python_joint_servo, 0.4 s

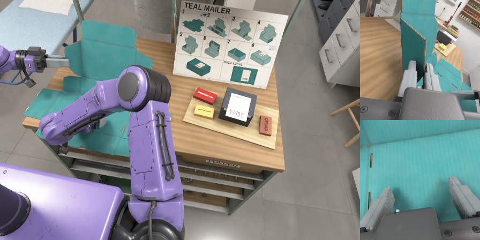R joints 119 -13 59 106 -90 -78 147, 435 110 21, 68 2 -74, 4 -100 0, 94. L joints 87 69 81 89 14 -57 -66, 586 231 143, 34 -93 -15, -88 -37 30, 15. Torso joints 664. Camera 13 -270 749, 56 6 -83, 18 -98 6
right.servo_j([2.085, -0.223, 1.031, 1.843, -1.568, -1.369, 2.565])
right.gripper.move(0.094)
left.servo_j([1.512, 1.211, 1.405, 1.553, 0.245, -1.001, -1.157])
left.gripper.move(0.015)
torso.move(0.664)

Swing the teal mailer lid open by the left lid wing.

right.servo_j([2.069, -0.224, 1.022, 1.831, -1.574, -1.355, 2.548])
left.servo_j([1.527, 1.549, 1.404, 2.030, -0.038, -0.727, -1.696])
left.gripper.move(0.011)
